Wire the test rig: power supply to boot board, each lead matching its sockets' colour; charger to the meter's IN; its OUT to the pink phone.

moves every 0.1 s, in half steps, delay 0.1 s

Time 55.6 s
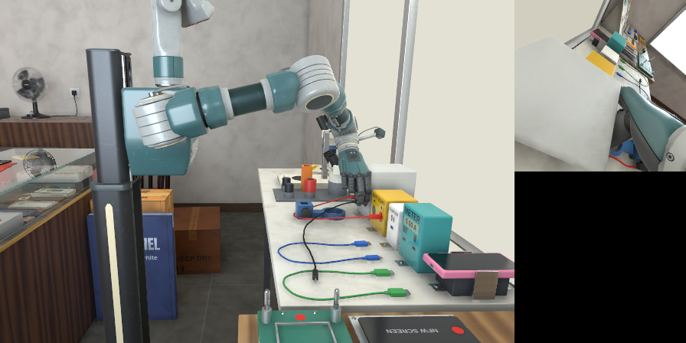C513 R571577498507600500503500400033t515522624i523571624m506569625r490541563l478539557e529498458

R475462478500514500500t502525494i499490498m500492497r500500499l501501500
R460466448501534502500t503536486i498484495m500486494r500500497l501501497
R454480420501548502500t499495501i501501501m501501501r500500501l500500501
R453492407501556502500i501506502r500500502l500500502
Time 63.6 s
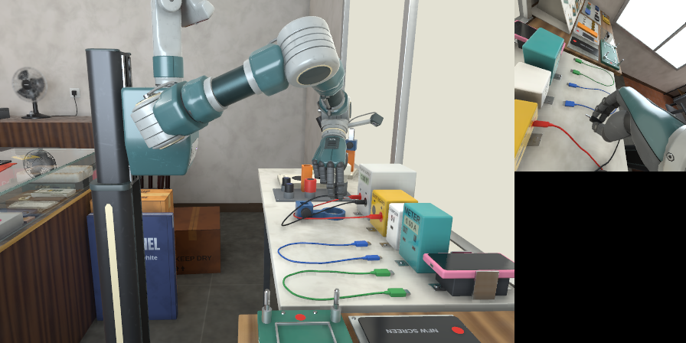C513 R550564470505600498478499402005t515535624i524555626m505555625r490543556l478542551e522484429

R554546564501456502500
R551550546500468500500
R540544526500482500500e519544524
R525532511502492499500
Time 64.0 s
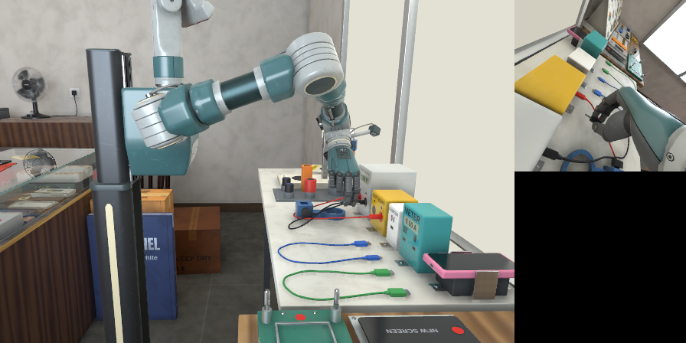C513 R561574480503600499502499400005t515535624i524555626m505555625r490543556l478542551e527492439

R514522503
hold
hold
hold
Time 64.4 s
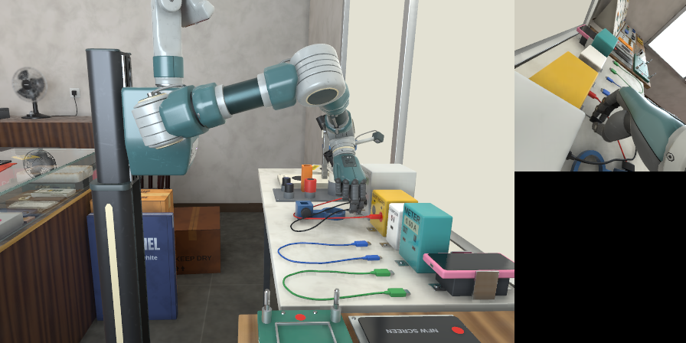C513 R563577480504600500503500400005t515535624i524555626m505555625r490543556l478542551e528494439

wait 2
R505500502
R513500501500498500500
R518500501500496500500
R518498501
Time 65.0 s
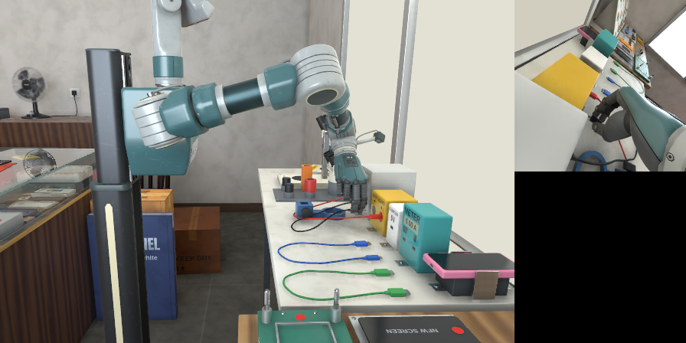C513 R565577480504600500504500400005t515535624i524555626m505555625r490543556l478542551e528495439

R516498502499498498500
R512498501
R508500503t502525490i497486494
R507500501
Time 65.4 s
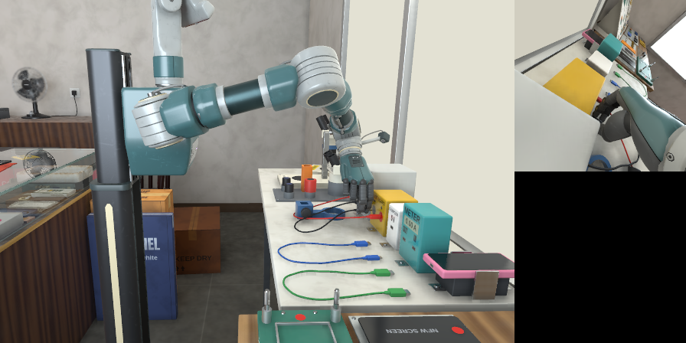C513 R568577480504600500505500400005t515535624i524555626m505555625r490543556l478542551e529495440

R507498501
R507498501
R508498503
R511498504
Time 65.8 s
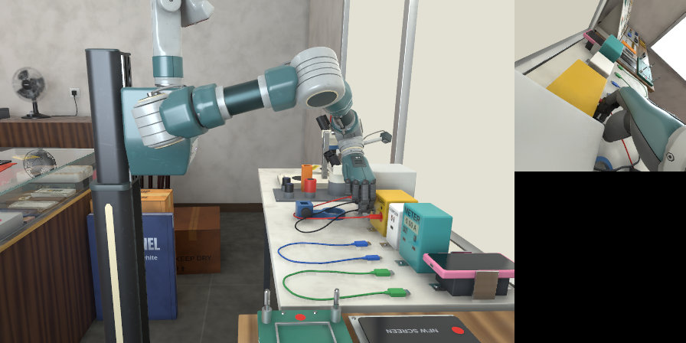C513 R569577480504600500505500400005t513535624i524555625m505556625r490543556l478542551e529496441

Rt506525490i496486494m501487493
hold
hold
R498498505t508525490m498488494
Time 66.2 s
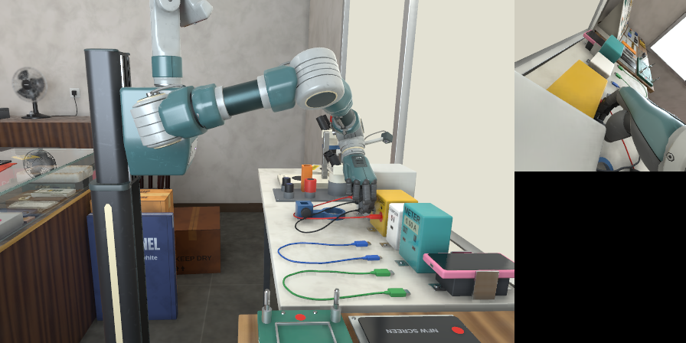C513 R569577480503600500505500400005t511535624i523555625m508556625r490543556l478542551e529496441

R485498505
R469498503
R454498500
R457496497
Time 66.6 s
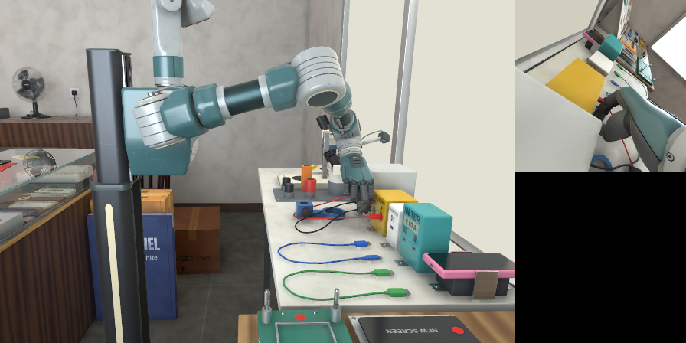C513 R566577480504600500505500400005t513535624i523555625m508556625r490543556l478542551e528494439

R469498498
R485500500
R495500502t508525490
hold
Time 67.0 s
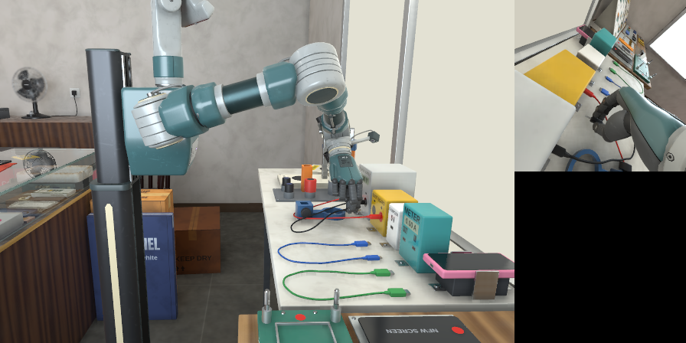C513 R561577480505600500505500400005t513535624i523555625m508556625r490543556l478542551e528494438

hold
R510498502498506501500
R523498503498510501500
R530500504500512500500
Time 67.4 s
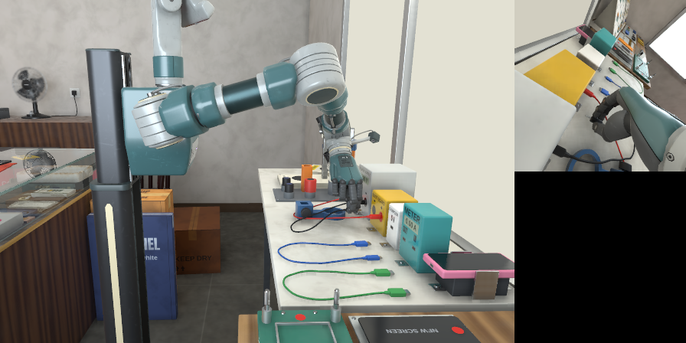C513 R562577480504600499503499400005t514535624i523555625m508556625r490543556l478542551e528495439

R528500503500512500500
R520498502t508525490m497487493
R514498503
R510500502
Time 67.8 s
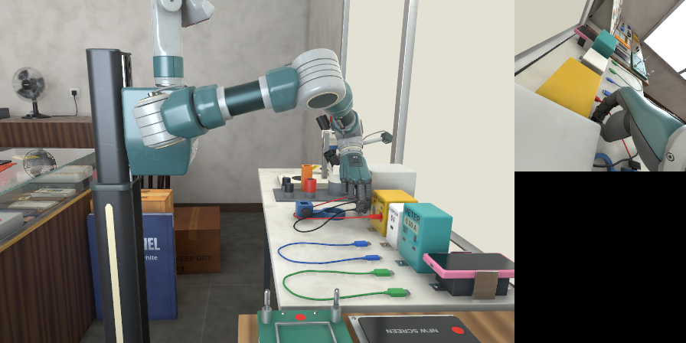C513 R568577480503600499496499400005t515535624i523555625m507555625r490543556l478542551e529496442

R507500501
R507498501m499489494
R508498503
hold
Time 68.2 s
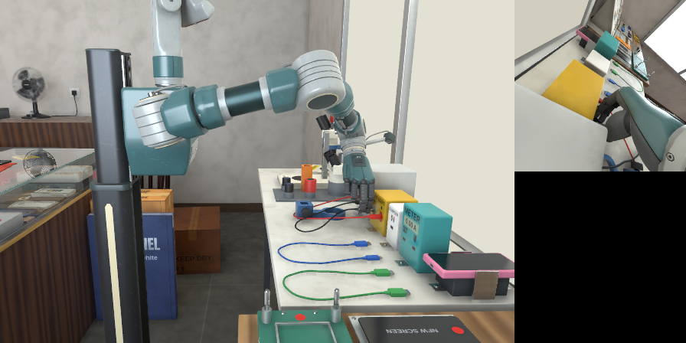C513 R569577480503600499496499400005t515535624i523555626m505554624r490543556l478542551e529497442

R507500501
R506500499501500497500
hold
hold
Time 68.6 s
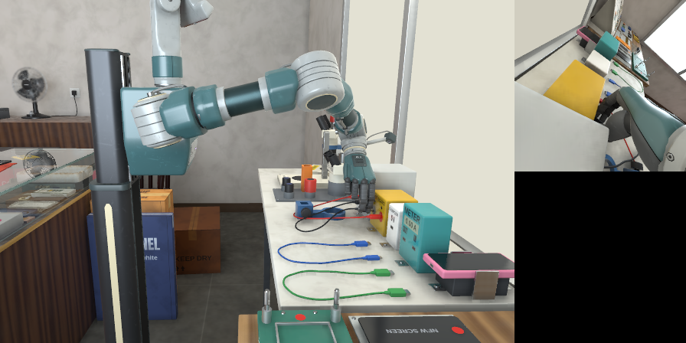C513 R569577480503600499496499400005t514535624i523556626m504554624r490543556l478542551e529497442

R505498502
Rt507526490m501490495
hold
hold
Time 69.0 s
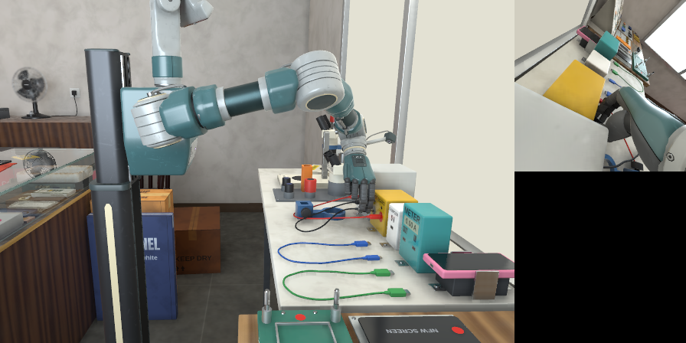C513 R569577480503600499496499400005t514535624i523556626m505554624r490543556l478542551e529497442

hold
R494498501
R480494498
R458480479
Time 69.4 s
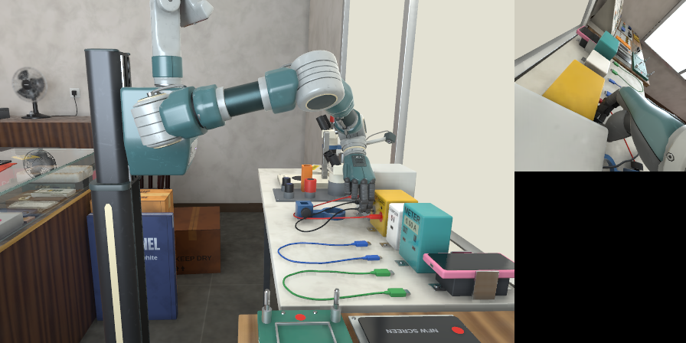C513 R569577480504600499496500400005t515535625i523555626m506554625r490543556l478542551e529496441

R438468457
R433476437500494500500e475464428
R437500431499488503500
R446528432499484503500
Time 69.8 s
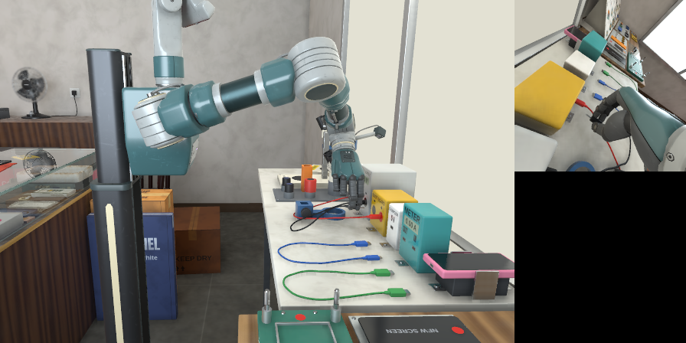C513 R557573470504600500499500400005t516535625i523556626m506554625r490543556l478542551e524490427

R455548441499482503500
R471556463
R485552485498494501500
R495538498
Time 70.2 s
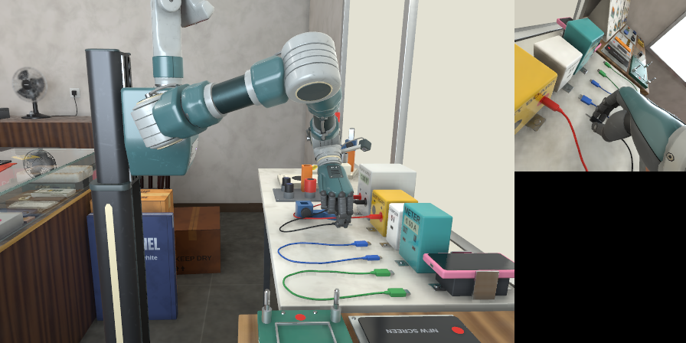C513 R549584460503600500510500400005t516535625i523556626m506554625r490543556l478542551e523494419

R498520501500500500500
R498508501
hold
hold
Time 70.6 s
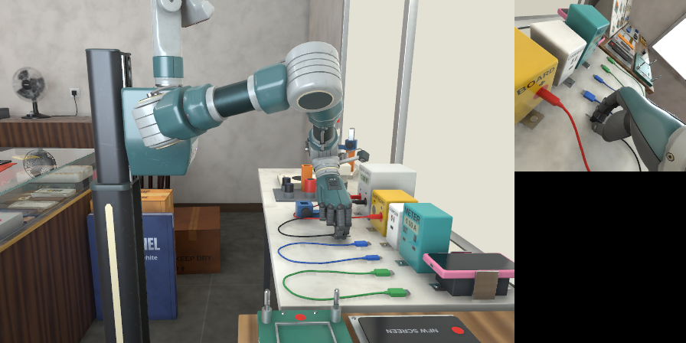C513 R549587460503600500510500400005t516535625i523555626m506554625r490543556l478542551e524496420

hold
Rt502514496i499492497m499495498
Rt499500500i500499500m500499500
Rt500499500i500501500m500501500
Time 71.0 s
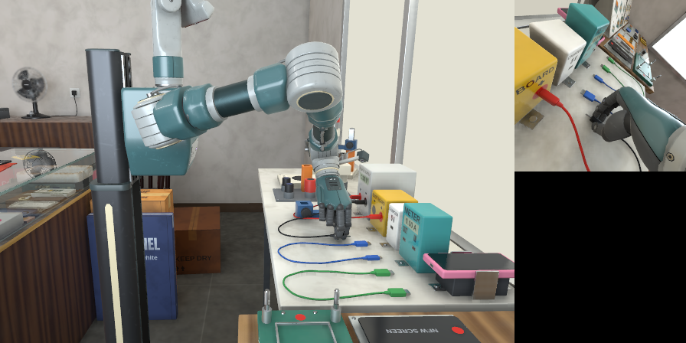C513 R549587460503600500510500400007t515533625i523556626m506555625r490543556l478542551e524496420

Rt501499500i499502500m500502500
Rt501499499i499502499m500502499
Rt501498500i500503500m500503500
Rt500493500i500509500m500509500r500500503l500499503
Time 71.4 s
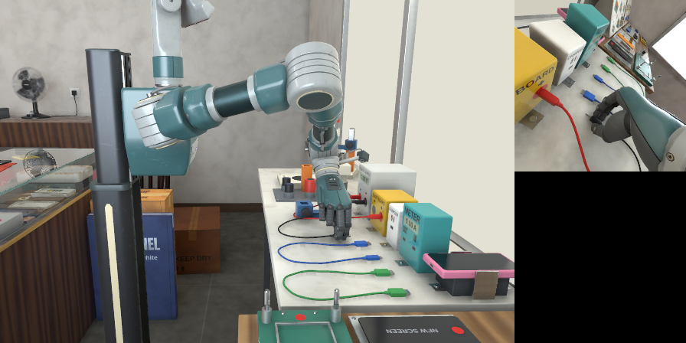C513 R549587460503600500510500400011t515531625i523558625m506558625r490543556l478542551e524496420

Ri501509500m500510500r500499503
Rt500496500r500498507l501498506
Rr500499504l501499503
Rr500500504
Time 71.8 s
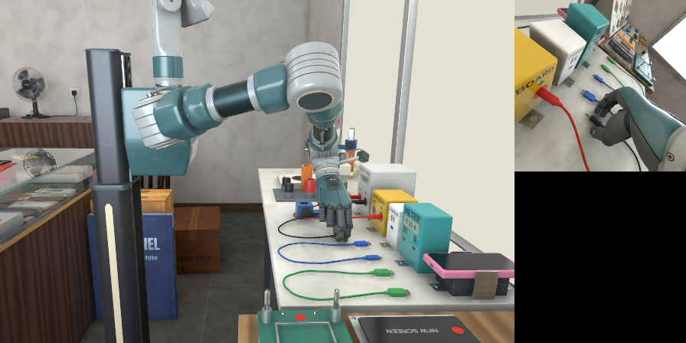C513 R549587460503600500510500400026t515526625i524567625m506567625r490541562l478540556e524496420

Rr500500502l500500502
Rr500500502
Rr500500502
Rr500500502l500500502
hold
Rr500499501l501500501
R499500503500506500500
R498502505500516500500
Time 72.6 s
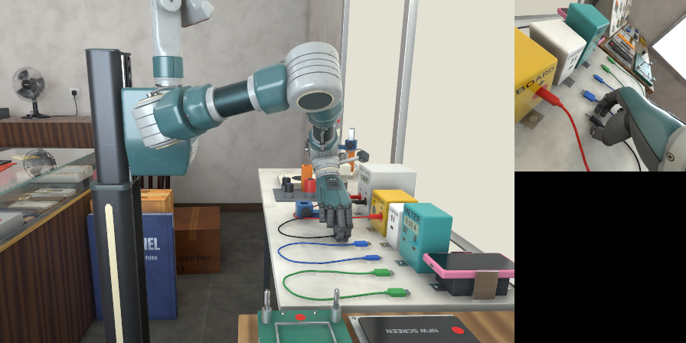C513 R549587460503600500509500400026t515526625i524567625m506567625r490540566l478539559e524496420

R497502508500518500500t500506500i500495500m500496501
hold
Rt500505500i500495500m500496500
Rt500506500i500495500m500495500
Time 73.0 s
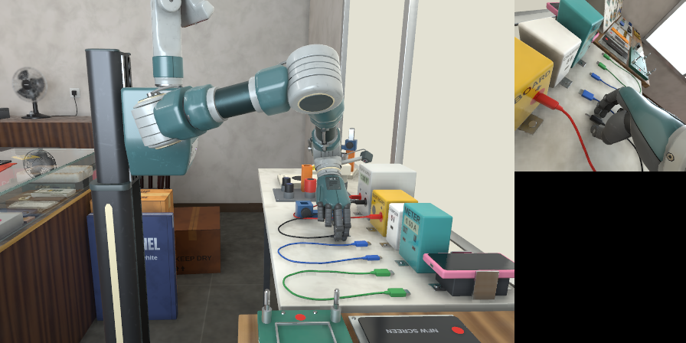C513 R549587460503600500500500400018t515531625i524563625m506565625r490540566l479539559e524497421

Rt500505500i500495500m500495500
Rt500506500i500495500m500495500
Rt500507499i500494500m500495500
Rt500507499i500494500m500495500
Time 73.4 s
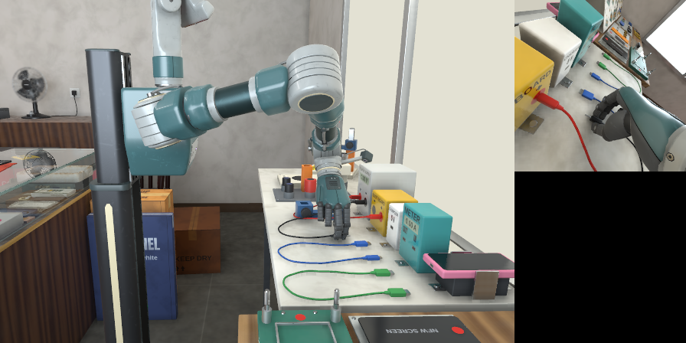C513 R549586461503600500500500400009t515534625i524558626m506559625r490540566l479539559e524497421

Rt500507498i499497499m500498499
Rt501517494i498494497m499494497r500500498l500500499
Rt503527489i497490495m499491495r500500497l500500497
Rt503528488i498488495m499489494
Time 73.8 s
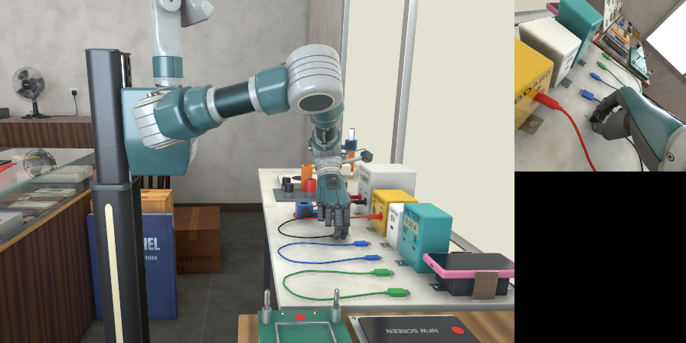C513 R549587461503600500500500400006t515536625i523557626m506558625r490540565l479539559e524497421

R498498501i498486494m499488494r500500497l501501498
R498488501r500500497l501501498
R495470509500500496500m500488494l501501498
R488448523499498487500r500500497l500500498
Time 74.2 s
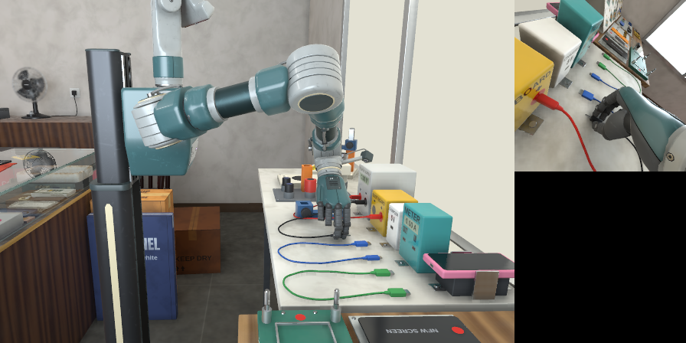C513 R549585460503600500500500400005t515537625i524556625m505558625r490540561l479540555e524495421

R480444544500496474500
R473458564499496463500r500501497l500500498e505464550
R471476569499496459500
R475486563501496462500
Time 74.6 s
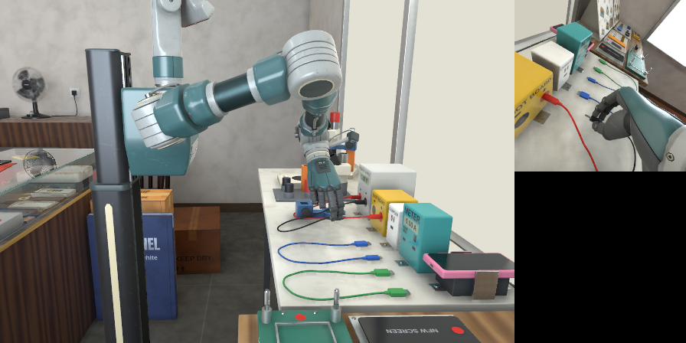C513 R546576470523597500503499400005t515537625i525556625m507558625r490540558l478541553e524488430

R481490546501498473500r500501498l500501498
R486492532501498482500
R491496519501498488500
R495498509500500496500t504527489r499502499
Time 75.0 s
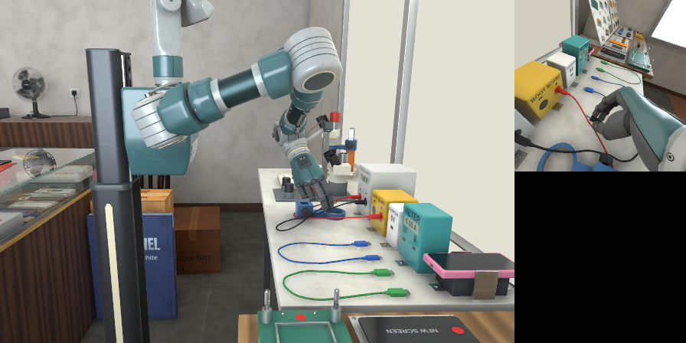C513 R543573479541591501505499400005t515537625i525556625m507558625r490541556l478542551e526487438

hold
hold
hold
hold
R517502504499502513500
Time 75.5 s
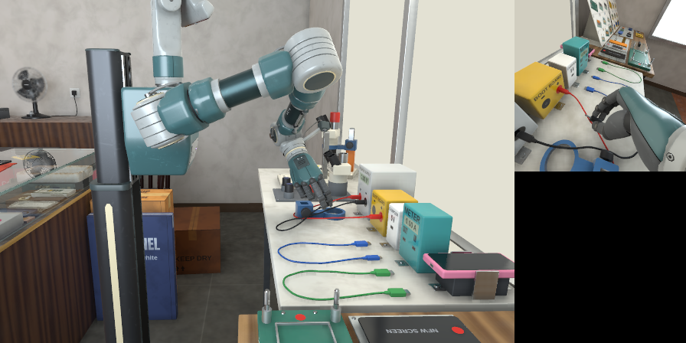C513 R543573479542591501504500400005t515537625i525556625m507558625r490543556l478542551e526487438

R537504504499504527500
R554506505499504538500
R561508504500504539500
R558508503501504537500
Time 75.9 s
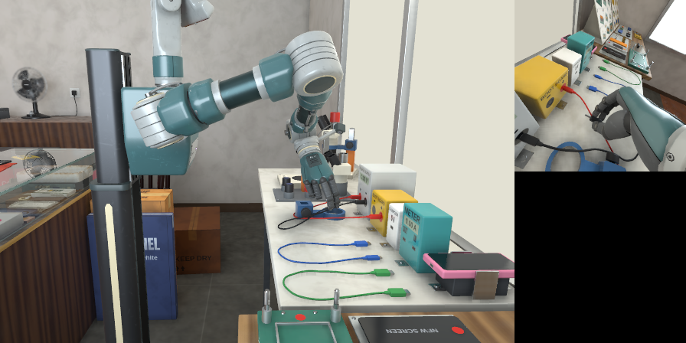C513 R552575480519598500501499400005t515537625i525556625m507558625r490543556l478542551e527491436

R549506503500504530500
R535506504499502518500
R523504503
R512502501
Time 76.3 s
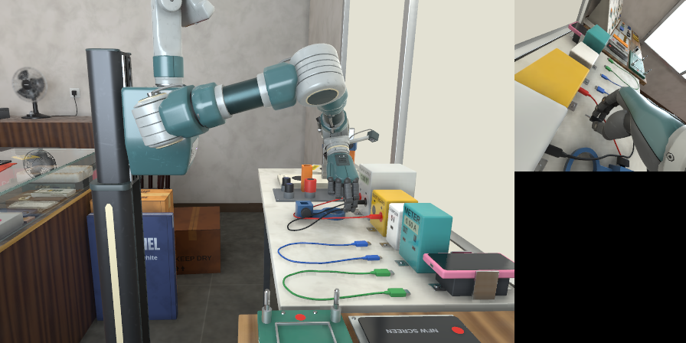C513 R560577480504600499499499400005t515537625i525556625m507558625r490543556l478542551e528495439

R503500501
hold
hold
R508498503500502500500
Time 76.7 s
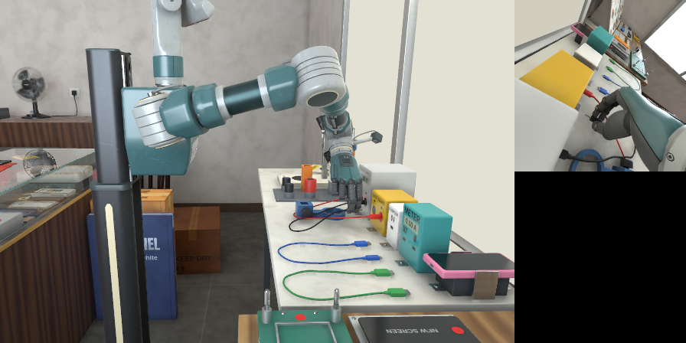C513 R561577480504600499499499400005t515537625i525556625m507558625r490543556l478542551e528495439

R519498503500506500500
R523498503500506500500
R523498503500506500500
R519498503
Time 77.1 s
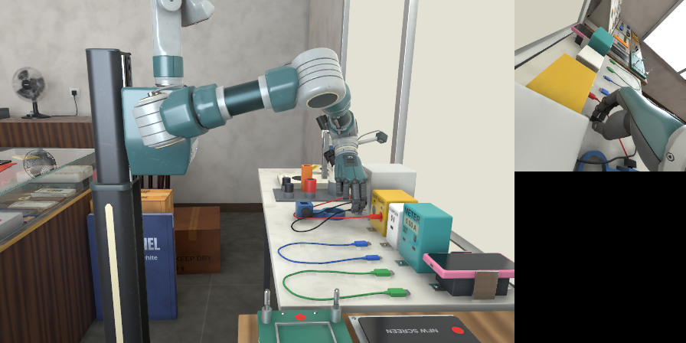C513 R565577480504600499496499400005t515537625i525556625m507558625r490543556l478542551e529496441

R512500503
R508500503499500498500
R507500501
R505498502
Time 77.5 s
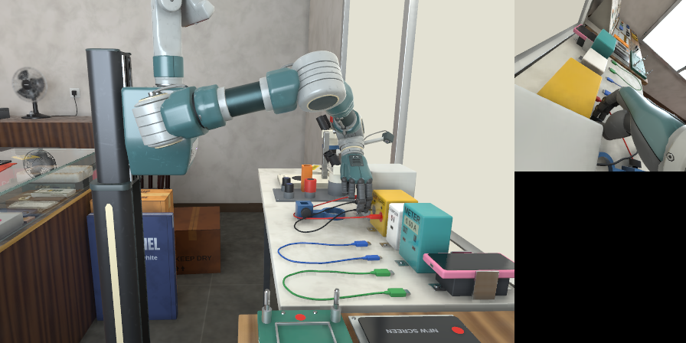C513 R568577480504600499495499400005t515537625i525556625m507558625r490543556l478542551e529497442

R505498502
R505498502t505527488i496486494
R505498502
hold
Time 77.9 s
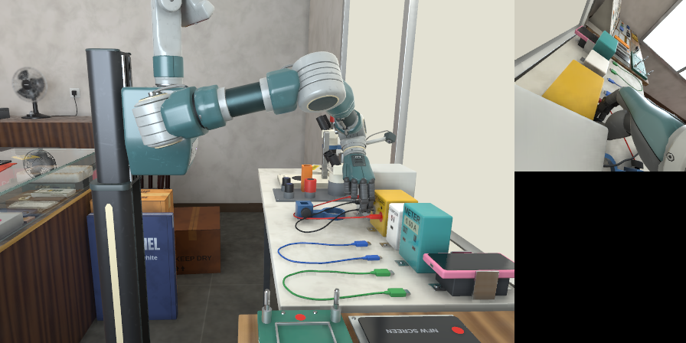C513 R569577480504600499495499400005t515537625i524556625m507557625r490543556l478542551e529498442

hold
hold
R505498502501500497500t507538480i497480490m498482490r500500501
R508498503500500496500t508545473i496476488m498479488
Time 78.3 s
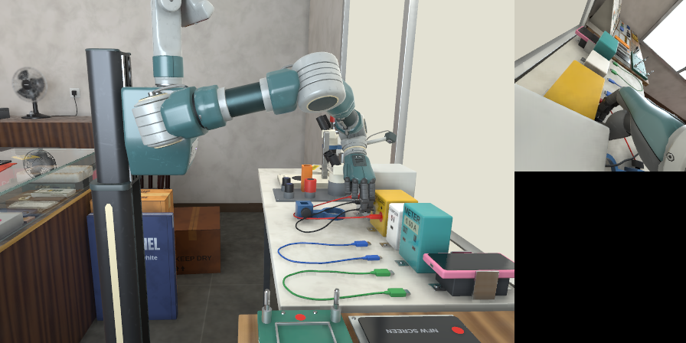C513 R570577481504600499495499400005t515537625i521557625m507557625r490543556l478542551e529498443

R510498502499500494500t509545472i497475487m498478487
R512500501499500494500m498480488r500500499
R514498503499500494500
R515498504499500492500
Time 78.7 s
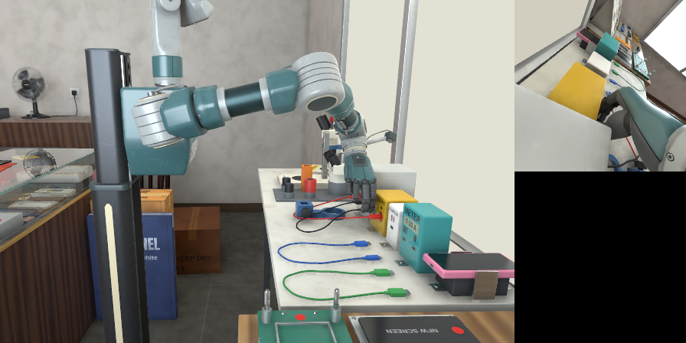C513 R571577480507600498495499400004t515537624i524556625m507557625r490543556l478542551e530498443

R518498505
R520498506501500493500
R518496507
R520496506t508545471i495477488
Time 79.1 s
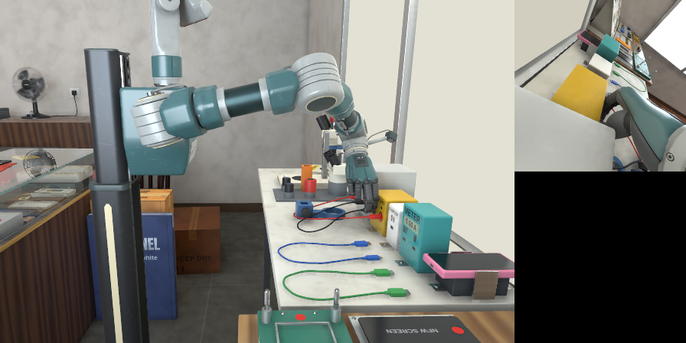C513 R572577480509600498495499400004t514538624i524556625m508558625r490543556l478542551e530498444

hold
hold
hold
R506496504502500499500t504525489i498487495m498488494
R497496503501500502500t501500500i500499500m500499500
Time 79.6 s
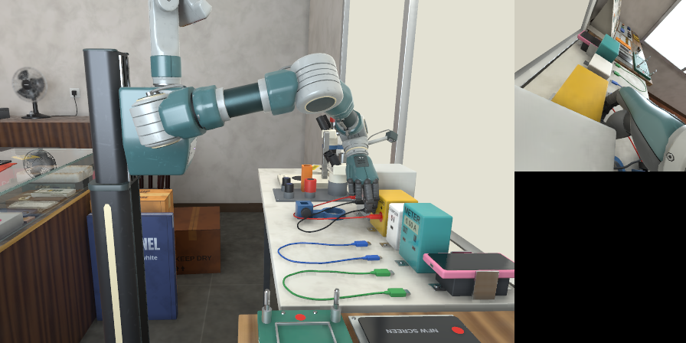C513 R573577481509600498495498400004t513539624i523557625m508558625r490543556l478542551e530498444

R497496503t500499500i500501500m500501500
R497498503t500498500i500501500
Ri500501499m500501499
Rt500497499i500502499m500501499
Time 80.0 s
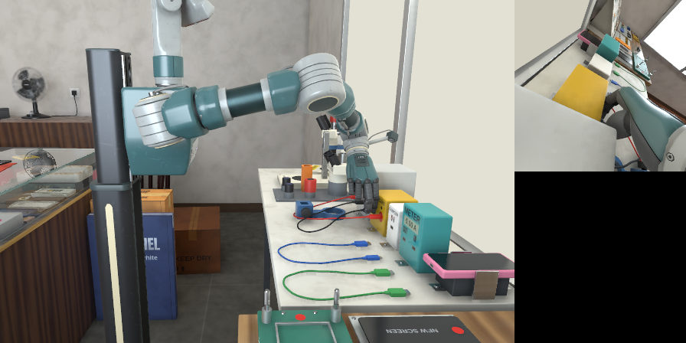C513 R572577481508600498495498400009t513536624i523560626m508561626r490543556l478542551e530498444

Rt501491500i500508499m500507499r500499504l500499503
Rt501490501i500510500m499510500
Rt501493501i500510500m499508501r500498507l501498506
Rt502496500i500504500m499501500l501499503
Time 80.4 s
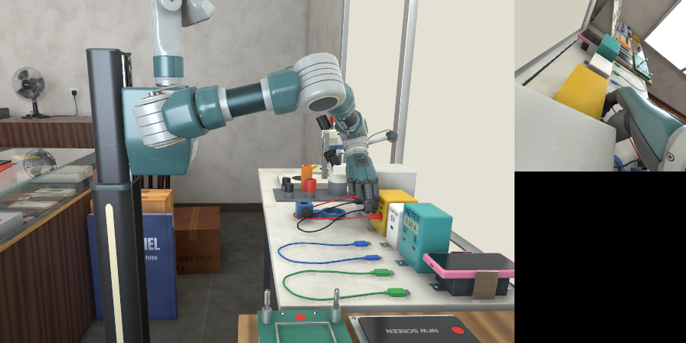C513 R572577481508600498495499400026t514528624i523568625m507569625r490542559l478540553e530498443

R496492502i500498500m499497500r500501503
R490478502r500500502l500500502
R480462500r500500502e492474492
R465452500m500499500e487462486
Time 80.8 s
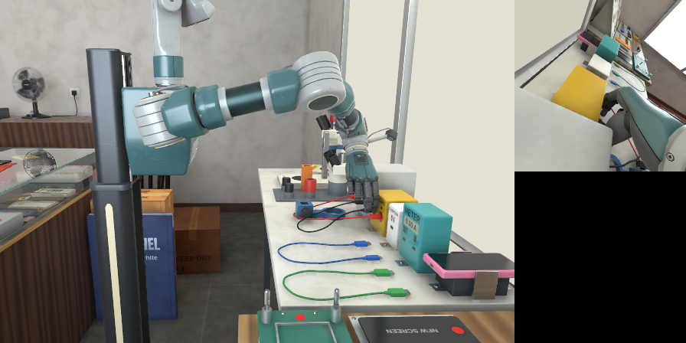C513 R571574481508600499495499400027t515526624i523568625m506568625r490541564l478539557e529495442

R454452500t500501500r500500502l500500502
R450460500r500499501
R458474499l501500501
R476488500
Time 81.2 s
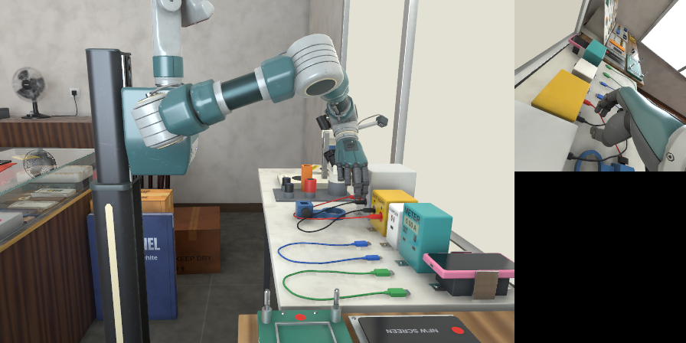C513 R563565480509600498495499400026t515526624i523568625m506567625r490540566l478539559e526488438

R492496501
hold
hold
Rt499499500i500501500
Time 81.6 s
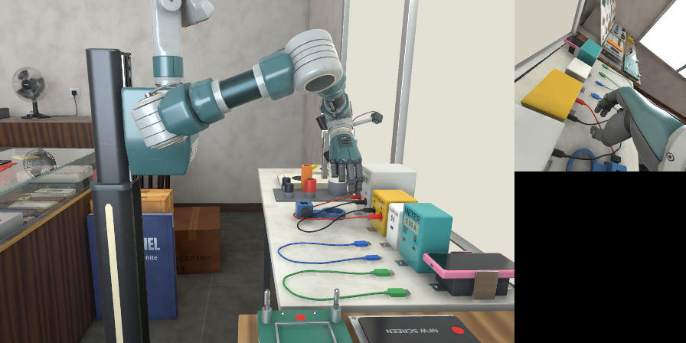C513 R561564480508600498495499400026t515527624i523568625m506567625r490540566l479539559e526488438

Rt499493502i499509502m500494496
Rt499480502i497522502m499482482
Rt500469500i496530500m499479466
Rt501469497i495528496m500484459
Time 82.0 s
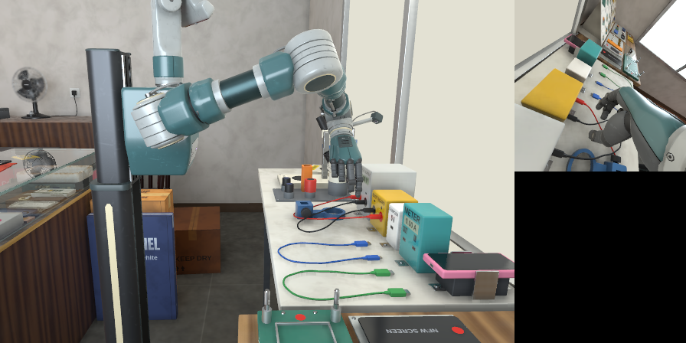C513 R561564480508600498495499400046t514508626i521589628m505550606r490540566l479539559e526488438

Ri495517496m501494470
Ri496507498
Rm501500494
Ri499500500
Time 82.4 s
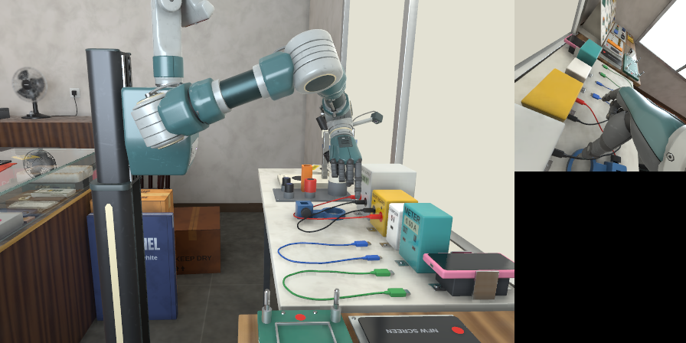C513 R561564480508600498495499400071t515488623i516606624m506544576r490540566l479539559e526488438

hold
R497502497t500510501i500496501
R496508486t500515502i500490502
R496516471500500496500t500515498i500489501
R494526457499500494500t500512492i500487497
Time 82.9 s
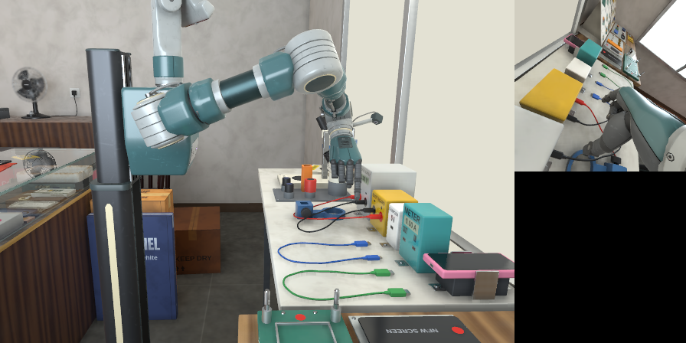C513 R561566478509600498495499400057t515499624i515598625m506544575r490540566l479539559e526488435

R494532446499502492500t500512485i500489492
R494534441499502492500t500510485i500488484
R494534441500502491500t501511490i501489486
R492534442499502492500t501512495i501490490
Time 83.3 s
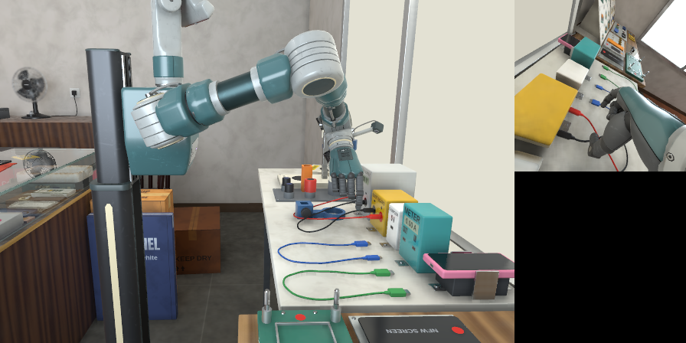C513 R560572467514599498494499400033t516514609i516581613m506544575r490540566l479539559e524490426

R493536444499500494500t501510498i501490497
R493540449499500494500t500503499i500494499
R493542455i500495500
R495540469498502496500
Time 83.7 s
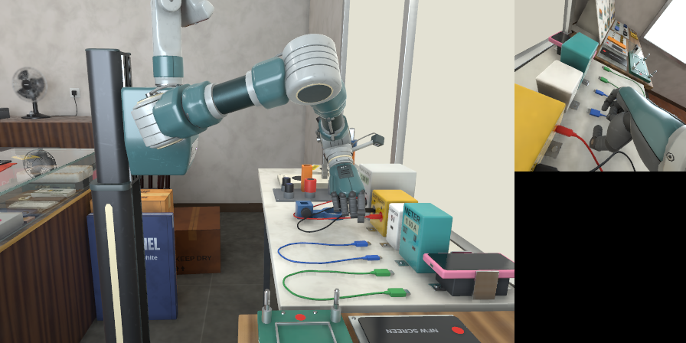C513 R559580455519598498493499400018t517524606i517570608m506544575r490540566l479539559e522494417

R498534481i500498500
R498524490
R498512495t501505499i501494498m500500498r500500499l500500499e501500502
R497504499t501503500i500499500m499500500r500500501l500500501e501498502
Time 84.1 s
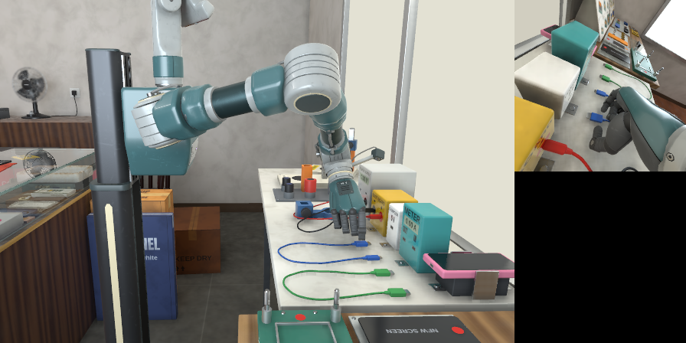C513 R559587451520598498493499400017t516523606i517568608m506544574r490540566l479539559e523497416

Rt501504499i501496499m500500499r500500499l500500499
R498500501t500500501i499503501m500500501r500500501l500500501
hold
hold
